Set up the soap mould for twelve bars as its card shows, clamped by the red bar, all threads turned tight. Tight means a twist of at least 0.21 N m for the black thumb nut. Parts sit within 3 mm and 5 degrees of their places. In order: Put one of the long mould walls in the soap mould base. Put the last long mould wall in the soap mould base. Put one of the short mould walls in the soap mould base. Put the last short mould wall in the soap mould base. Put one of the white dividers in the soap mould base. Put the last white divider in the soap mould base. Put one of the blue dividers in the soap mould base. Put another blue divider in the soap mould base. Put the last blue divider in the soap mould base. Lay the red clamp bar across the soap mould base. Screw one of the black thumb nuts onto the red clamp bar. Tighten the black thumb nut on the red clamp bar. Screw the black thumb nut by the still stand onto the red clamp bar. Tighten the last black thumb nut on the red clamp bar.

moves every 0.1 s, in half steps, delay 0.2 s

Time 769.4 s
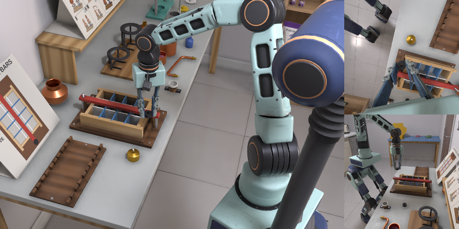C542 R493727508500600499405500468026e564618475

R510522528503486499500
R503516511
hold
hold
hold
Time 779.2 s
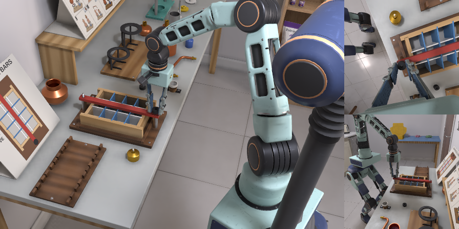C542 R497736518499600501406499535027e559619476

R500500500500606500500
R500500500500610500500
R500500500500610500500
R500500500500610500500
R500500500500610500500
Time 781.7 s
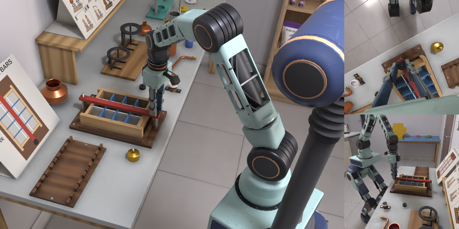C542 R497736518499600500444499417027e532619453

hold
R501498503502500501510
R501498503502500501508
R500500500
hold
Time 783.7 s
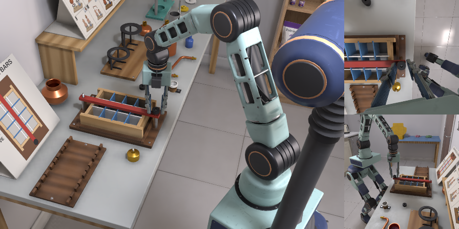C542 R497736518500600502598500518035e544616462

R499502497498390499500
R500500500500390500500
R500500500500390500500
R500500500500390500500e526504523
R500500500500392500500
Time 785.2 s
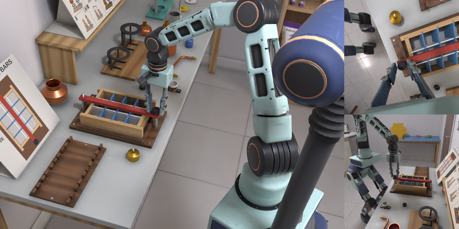C542 R497736518499600500406499534035e559620476

hold
hold
hold
hold
R500500500500504500500
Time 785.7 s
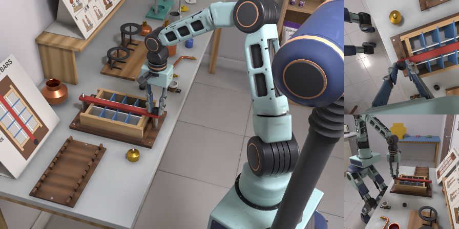C542 R497736518499600500406499534026e559620476

R500500500500538500500
R500500500500582500500
R500500500500604500500
R500500500502610501500
R502500501502610501500
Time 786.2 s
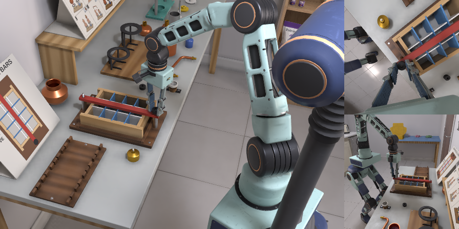C542 R497736518499600500434499575026e556618473

R502500501500612500500
R502500501500612500500
R503500499500612500500
R503500499500610500500
R503500499501610498500e484498484
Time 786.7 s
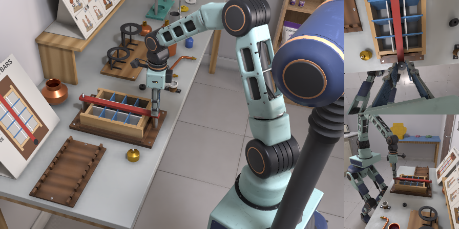C542 R497736518499600501532500595026e550617467

R503500499501610498500
R503500499500610500500
R503500499500610500500
R501500498500612500500
R501500498500612500500
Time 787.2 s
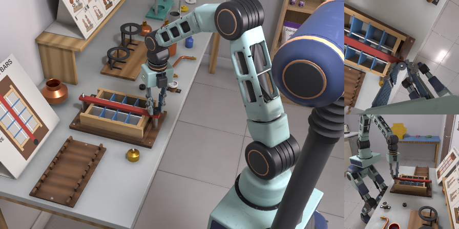C542 R497736518499600501598501522026e545616463

R501500498500608500500
R501500498500608500500
R501500498500610500500
R500500500500612500500
R500500500500610500500
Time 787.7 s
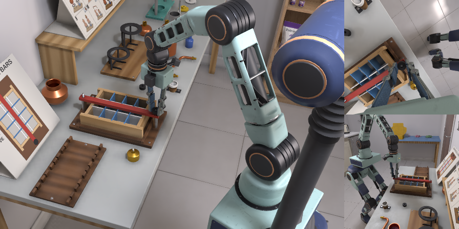C542 R497736518500600501568501426026e539617458

R500500500500610500500
R500500500500610500500
R499500502500612500500e482504488
R499500502500608500500
R499498502500572500500
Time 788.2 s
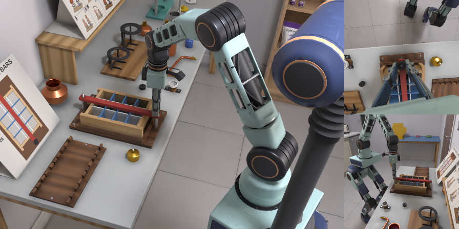C542 R497736518500600500471500404026e533618454

R501498503500530500500
hold
hold
R501498503500498500510
R501498503500498500508
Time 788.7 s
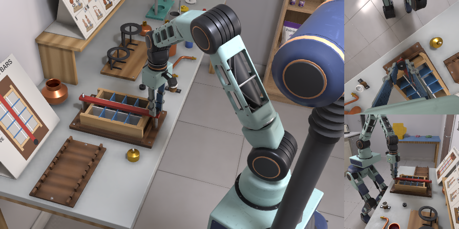C542 R497736518500600500441500419026e531619452

hold
hold
R498502499500498500500
R500502500500462500500
R500500500500418500500
R500500500500394500500
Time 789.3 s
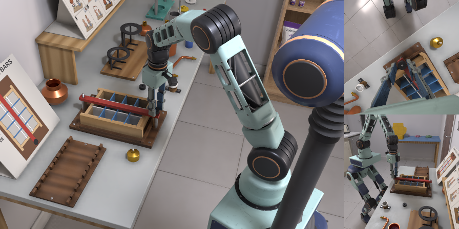C542 R497736518500600500444500417035e532619453

R500500500500390500500
R500500500500390500500
R500500500500390500500
R500500500500390500500
R500500500500392500500
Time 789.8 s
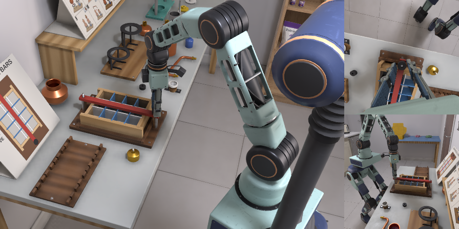C542 R497736518500600501539501408034e538617457

R500500500500390500500
R498500499500390500500
R501500498498390499500
R501500498498388499500
R500500500500388500500
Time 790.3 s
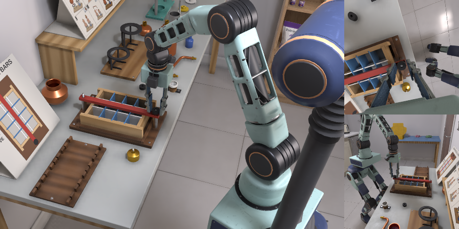C542 R497736518500600502599501486034e543616461

R500500500500390500500
R500500500500390500500
R500502500500392500500
R498502499500390500500e526504523
R498500499500390500500
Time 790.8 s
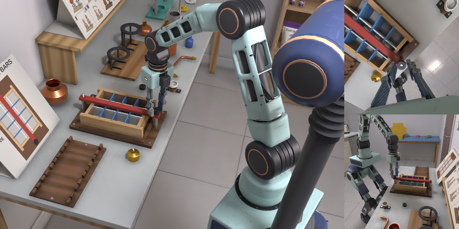C542 R497736518499600501561499579035e549617466

R500498500500390500500
R500500500500390500500
R500500500500390500500
R500500500500390500500
R498500499500390500500
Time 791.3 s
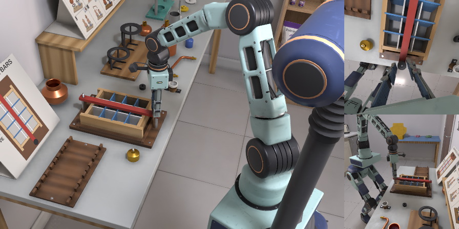C542 R497736518499600501463499593034e555618472

R498500499500394500500
R500502500500428500500
R500500500500470500500
R500500500
R500500500500500500465
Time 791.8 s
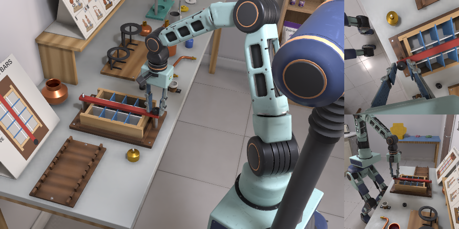C542 R497736518499600501406499534035e559620476

hold
hold
hold
R500500500500504500500
R500500500500538500500
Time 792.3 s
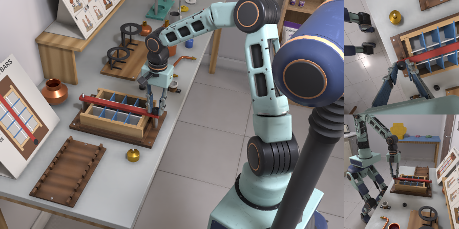C542 R497736518499600501406499534027e559620476

R500500500500582500500
R500500500500606500500
R500500500500610500500
R500500500500610500500
R502500501500610500500
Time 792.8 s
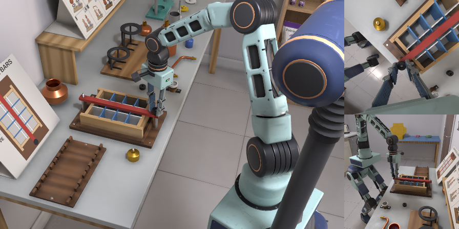C542 R497736518499600501442499582026e555618472

R502500501500610500500
R503500499500612500500
R503500499500610500500
R503500499500612500500e483498486
R503500499500610500500
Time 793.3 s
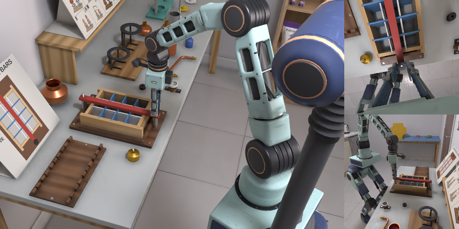C542 R497736518499600501541499591026e549617466

R503500499500610500500
R501500498500610500500
R501500498500612500500
R501500498500610500500
R501500498500610500500
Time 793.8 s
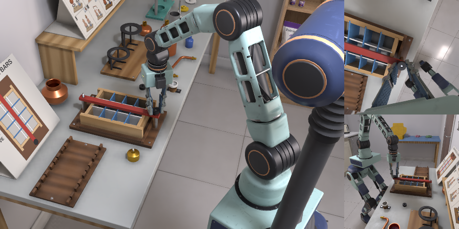C542 R497737518500600502599500511026e543616462

R501500498499610502500
R501500498499612502500
R500500500500612500500
R500500500500610500500
R500500500500610500500e484502487
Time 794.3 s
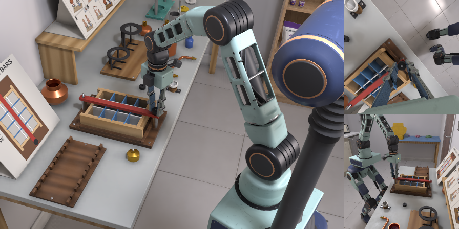C542 R497737518500600500560501420026e537617457

R500500500500610500500
R500498500500610500500
R499498502500606500500
R499498502500572500500
R501498503500530500500
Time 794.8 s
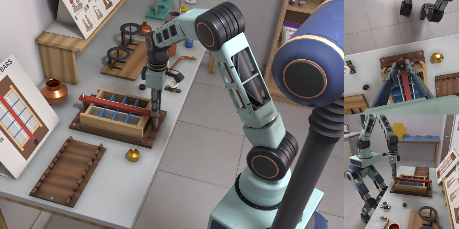C542 R497737518500600500461500408026e532618453

hold
hold
R501498503500498500510
R501498503500498500508
hold
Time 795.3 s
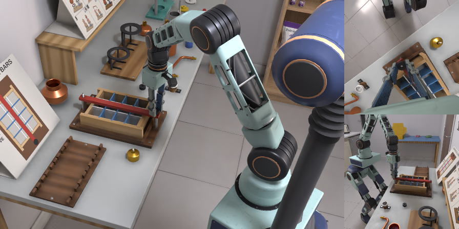C542 R497737518500600500441500419027e531619453

hold
R500502500500494500500
R501500498501480498500
R499500497501456498500
R499500497500424500500
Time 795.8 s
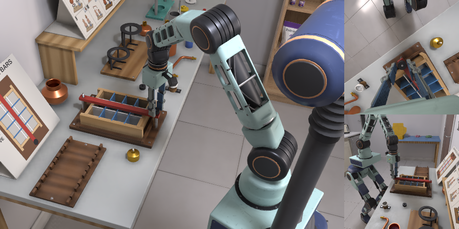C542 R497737518500600500444500417035e531619453

R500500500500402500500
R500500500500394500500
R500500500500392500500
R500500500498392499500
R500500500498392499500
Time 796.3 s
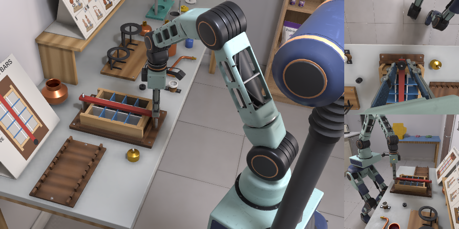C542 R497737518500600501521501402035e536617456

R500500500500394500500
R500500500500394500500
R498500499500392500500
R498500499498392499500
R501500498498394499500
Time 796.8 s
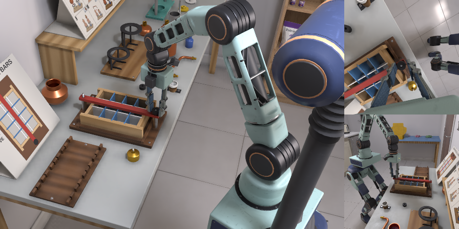C542 R497737518500600502594501466035e542616460

R500502500500394500500
R500502500500392500500
R500500500500390500500
R500500500498392499500e526504523
R500500500498392499500
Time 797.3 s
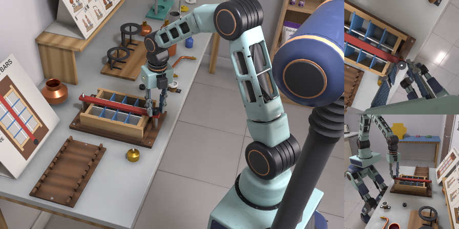C542 R497737518499600502579499561035e547616465

R500500500500394500500
R498500499500392500500
R500500500500392500500
R500500500500392500500
R501500498500392500500
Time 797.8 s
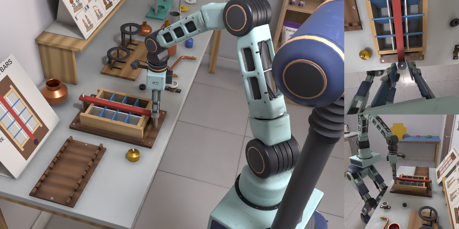C542 R497737518499600501490499599035e553618470

R498500499500392500500
R500500500498392499500
R500500500498392499500
R500502500500392500500
R500500500500410500500
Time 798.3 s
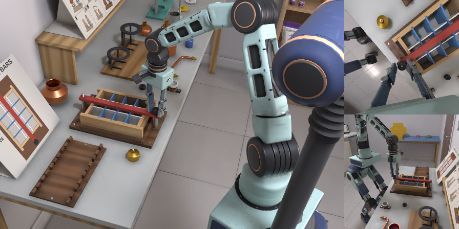C542 R497737518499600500410499543035e559620476

R500500500500452500500
hold
hold
R500500500500500500465
hold
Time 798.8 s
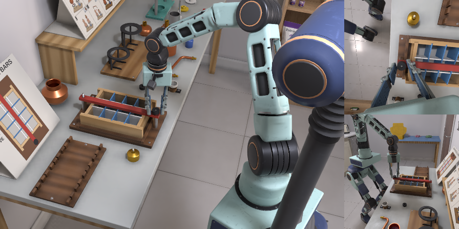C542 R497737518500600501400500493035e561621478

hold
R498500499
hold
hold
R498500499499516502500
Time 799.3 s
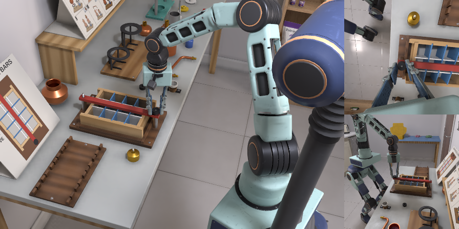C542 R497737518500600501400500493026e561621478

R498500499499558502500
R498500499500592500500
R500500500500604500500
R500500500500604500500
R501500498500606500500e485492482
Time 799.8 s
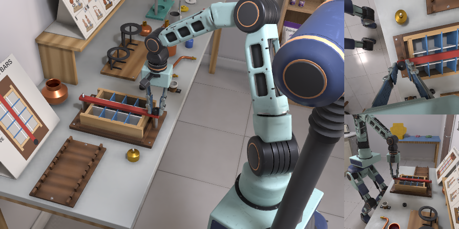C542 R497737518499600500408499540026e558619475

R501500498502606501500
R503500499500606500500
R503500499500606500500
R504500497500606500500
R504500497500606500500
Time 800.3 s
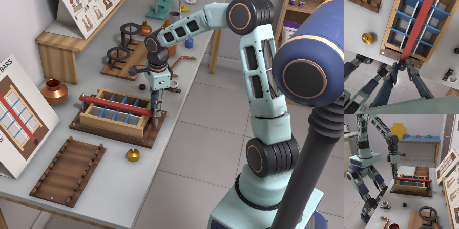C542 R497737518499600501483499599026e552617470

R504500497500604500500
R504500497500606500500
R504500497498606499500
R502500496498606499500
R503500495498606499500
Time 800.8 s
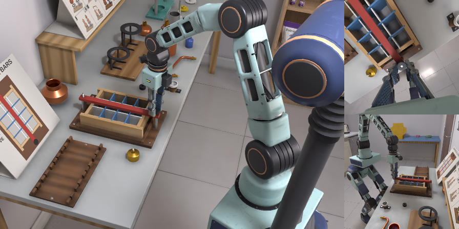C542 R497737518498600502574500568026e547616464

R503500495498606499500
R502500496498606499500
R502500496498606499500
R502500496500606500500
R500500496500588500500e491500491
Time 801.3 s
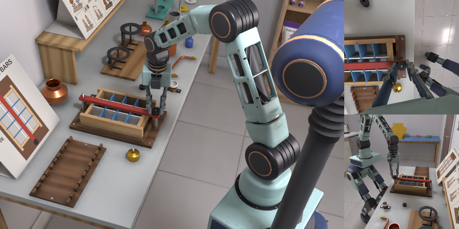C542 R497737518500600502597501475026e541617460

R500500496500548500500
hold
hold
R499500497499512502500
R499500497499526502500
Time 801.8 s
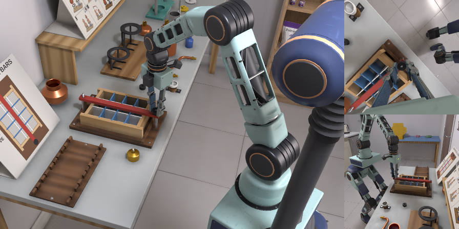C542 R497737518500600501572501430026e539617459

R499500497499532502500
R499498497500532500500
R499498497500532500500
R499498497500530500500
R499498497500532500500
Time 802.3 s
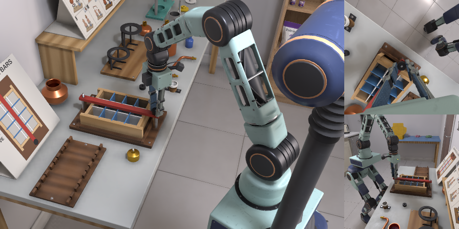C542 R497737518500600501552501415026e538617458

R499498497500530500500
R499498497500522500500
R499498497500516500500
R499498497500512500500
R500500500500498500500
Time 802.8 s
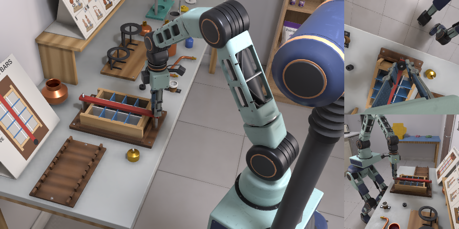C542 R497737518501600501529501404026e536618457

R500500500500494500500
hold
hold
hold
R500500500500508500500
R500500500500518500500
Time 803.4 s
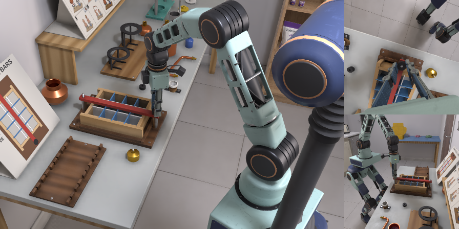C542 R497737518501600501528501404026e536618457

R500500500500524500500
R500500500500524500500
R500500500500516500500
hold
hold
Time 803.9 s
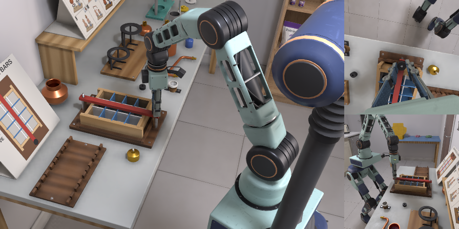C542 R497737518501600501514500401026e535618456

R500500500500502500514
hold
hold
hold
hold
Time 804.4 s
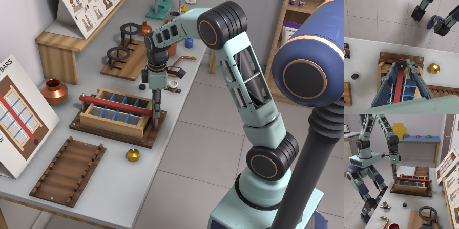C542 R497737518501600501512500401040e535618456

hold
R500490500500492500500
R500482500500482500500
R500474500500474500500
R500470500500470500500
R499464502500468500500
